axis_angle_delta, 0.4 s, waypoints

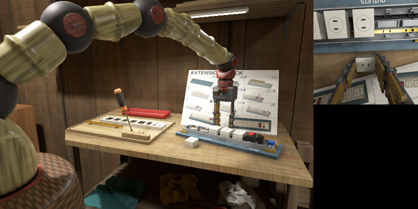R 814 -172 831, 0 -1 -100, -3 100 -1, 45. Base. Camera -48 -530 1130, 74 64 -21, 65 -76 -2

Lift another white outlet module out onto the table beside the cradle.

position: 0.0 0.0 -0.1; rotation: -0.51 -0.60 0.62 0.4; gripper: 6.0
